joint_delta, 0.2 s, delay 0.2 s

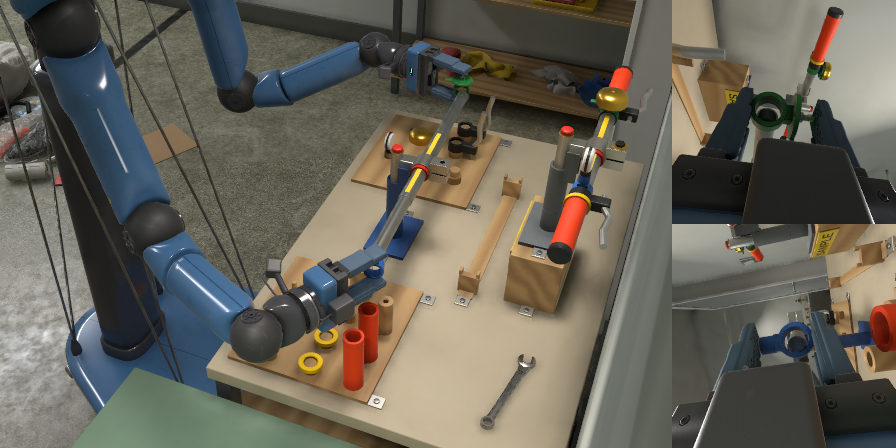R joints 30 34 66 91 -92 10, 662 -293 179, 46 89 0, 0 0 -100, 49. L joints 21 2 114 61 -45 38, 619 278 183, 96 -29 1, 0 1 100, 57. Torso joints 632. Base. Camera 1016 -1218 1088, -32 70 -64, 91 40 -1

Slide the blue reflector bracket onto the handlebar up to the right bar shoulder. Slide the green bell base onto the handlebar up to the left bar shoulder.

R492489521495507507490 L487496504489510508490 B500500500
